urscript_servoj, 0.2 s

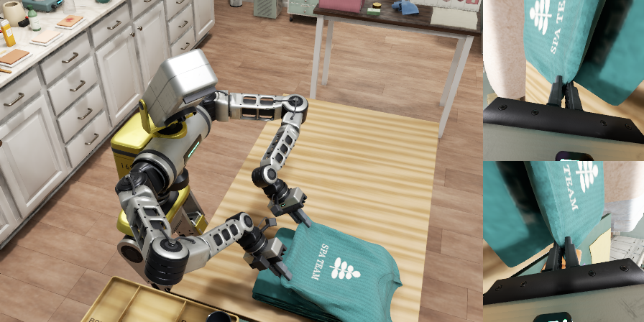R joints 107 48 -125 129 -141 65 9, 463 -178 932, 66 0 -75, 75 0 66, 8. L joints 89 22 -103 116 -138 85 12, 464 32 932, 66 0 -75, -75 -1 -66, 8. Torso joints 404. Base. Camera 652 -987 2048, -28 71 -64, 93 36 -1
servoj([1.8696, 0.8324, -2.1832, 2.2536, -2.4577, 1.1283, 0.1584]) # right
rq_move(238) # right
servoj([1.5527, 0.3804, -1.7946, 2.0332, -2.4134, 1.4861, 0.2099]) # left
rq_move(237) # left
set_torso([0.404])
set_base([0.000, 0.000, 0.0000])

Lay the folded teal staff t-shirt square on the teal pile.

servoj([1.8254, 0.8422, -2.1975, 2.3032, -2.4960, 1.1592, 0.1974]) # right
rq_move(245) # right
servoj([1.5169, 0.3753, -1.8107, 2.0747, -2.4161, 1.5100, 0.2499]) # left
rq_move(243) # left
set_base([0.000, 0.000, -0.0003])
